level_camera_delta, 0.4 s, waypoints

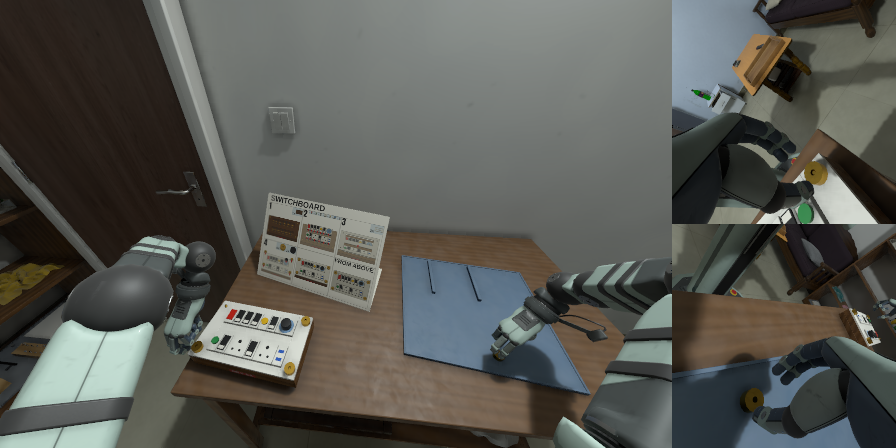R 423 578 270, -1 100 0, -93 -1 -36, 35, tips 13 16 105, 20 63 106, 5 63 105, -8 34 55. L -346 533 275, 0 100 1, 24 -1 97, 31, tips 13 -17 104, 19 -61 106, 5 -61 105, -8 -34 55. Base. Camera 1413, 0 59 81, 100 0 0

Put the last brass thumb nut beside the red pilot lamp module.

R500535502500500500499t500500500i500500500m500500500r500500500 L501500501500500500499t500500500i500499500m500500500r500500500 B500500500
